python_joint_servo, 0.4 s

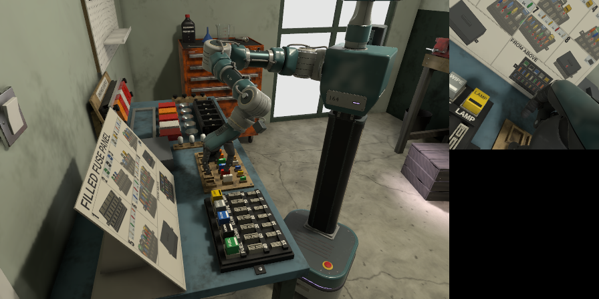R joints 100 46 -107 108 56 -88 105, 578 -195 89, 3 -2 -100, 76 -64 3, 23, tips 15 20 124, 15 74 126, 6 43 73, -10 41 63, -21 39 58. Torso joints 643. Camera 1115 226 556, -70 -51 -51, -59 81 0
arm.servo_j([1.754, 0.801, -1.869, 1.883, 0.972, -1.530, 1.840])
arm.gripper.move(0.023)
arm.move_thumb(0.015, 0.020, 0.124)
arm.move_index(0.015, 0.074, 0.126)
arm.move_middle(0.006, 0.043, 0.073)
arm.move_ring(-0.010, 0.041, 0.063)
arm.move_little(-0.021, 0.039, 0.058)
torso.move(0.643)

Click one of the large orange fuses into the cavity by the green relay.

arm.servo_j([1.788, 1.055, -1.897, 2.146, 0.935, -1.564, 1.841])
arm.gripper.move(0.024)
arm.move_index(0.015, 0.073, 0.126)
arm.move_middle(0.006, 0.043, 0.074)
arm.move_ring(-0.010, 0.041, 0.066)
arm.move_little(-0.021, 0.039, 0.060)
